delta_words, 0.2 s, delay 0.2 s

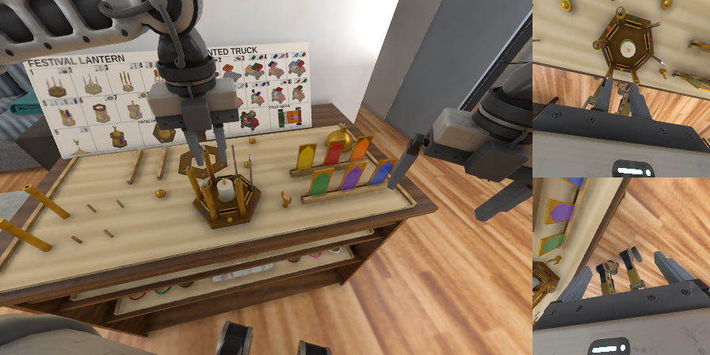R 265 235 189, 0 100 0, 87 0 -50, 110. L -98 221 268, 0 100 -1, 98 0 22, 30. Base. Head 12 46. Camera 428, 0 72 70, 100 0 0

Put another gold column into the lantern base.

R right 0 L left 96 down 11 open 3 B500500500 E500500
